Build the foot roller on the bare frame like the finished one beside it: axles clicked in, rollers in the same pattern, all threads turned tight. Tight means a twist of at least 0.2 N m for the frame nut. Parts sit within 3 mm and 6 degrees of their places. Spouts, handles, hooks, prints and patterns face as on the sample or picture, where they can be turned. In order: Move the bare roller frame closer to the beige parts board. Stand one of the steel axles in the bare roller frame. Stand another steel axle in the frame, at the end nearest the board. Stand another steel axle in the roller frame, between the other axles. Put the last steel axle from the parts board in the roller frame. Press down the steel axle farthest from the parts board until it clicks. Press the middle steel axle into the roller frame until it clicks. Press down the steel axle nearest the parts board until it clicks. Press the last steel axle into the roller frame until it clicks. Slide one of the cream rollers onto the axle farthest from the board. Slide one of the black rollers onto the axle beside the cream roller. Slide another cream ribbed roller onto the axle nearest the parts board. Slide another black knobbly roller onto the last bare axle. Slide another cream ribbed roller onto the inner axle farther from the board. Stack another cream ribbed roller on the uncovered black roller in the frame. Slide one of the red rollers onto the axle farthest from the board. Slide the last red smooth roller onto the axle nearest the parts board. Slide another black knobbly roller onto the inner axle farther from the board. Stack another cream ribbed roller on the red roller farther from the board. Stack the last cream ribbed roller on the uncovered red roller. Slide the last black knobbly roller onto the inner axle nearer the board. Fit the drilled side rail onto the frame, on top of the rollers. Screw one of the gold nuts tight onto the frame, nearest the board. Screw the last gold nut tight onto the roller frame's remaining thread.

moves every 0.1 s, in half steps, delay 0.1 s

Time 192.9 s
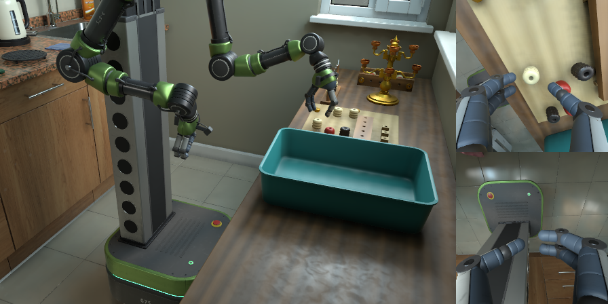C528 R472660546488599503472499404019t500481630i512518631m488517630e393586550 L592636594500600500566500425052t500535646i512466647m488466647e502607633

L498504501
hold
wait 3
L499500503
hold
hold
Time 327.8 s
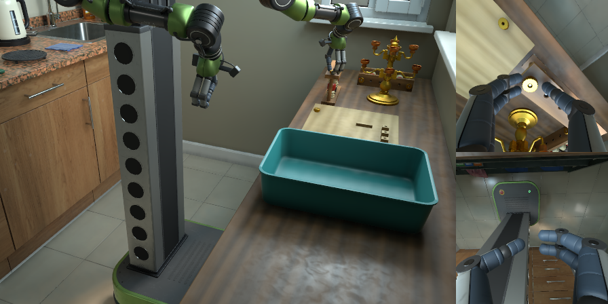C528 R491600507487599503472499404019t500481630i512518631m488517630e412526511 L616616665501600499459501591032t500525646i512476647m488476646e547538616

L498498497501370502500
L496496498499368503500
L496496498498368501500
L498496497500370500500
L498496497500370500500
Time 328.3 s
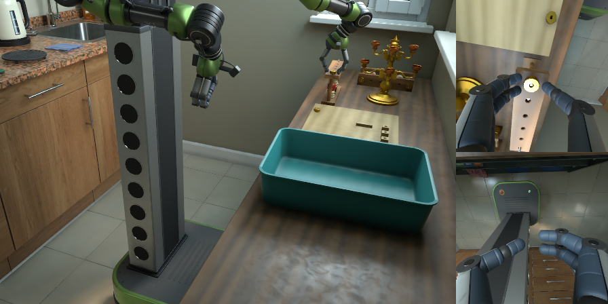C528 R491600507487599503472499404019t500481630i512518631m488517630e412526511 L616616665501600500402501518032t500525646i512476647m488476646e562526626

L498496497500370500500
L498496497498368501500
L499498498500368500500
L499498498500370500500
L499500498499370498500
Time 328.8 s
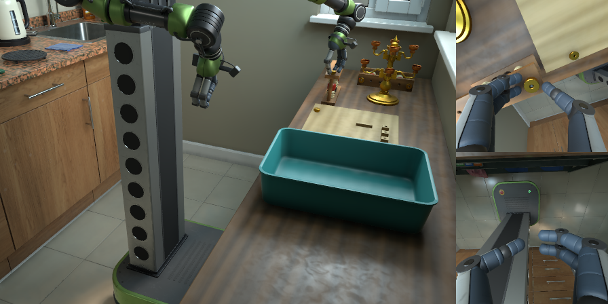C528 R491600507487599503472499404019t500481630i512518631m488517630e412526511 L617616664500600501430501429032t500525646i512476647m488476646e565520635

L499500498499370498500
L499502498499370498500
L499500498499400498500
L499500498499442498500
L499498498
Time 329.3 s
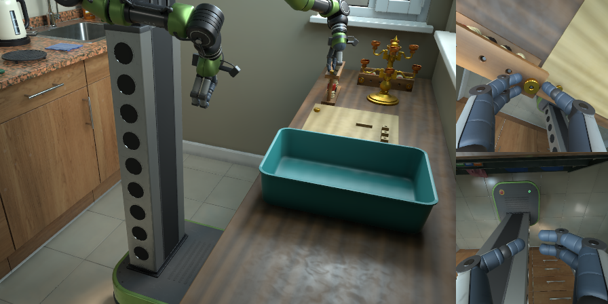C528 R491600507487599503472499404019t500481630i512518631m488517630e412526511 L617617664499600500515501401032t500525646i512476647m488476646e551531631

hold
hold
L499498498500500500500
hold
hold
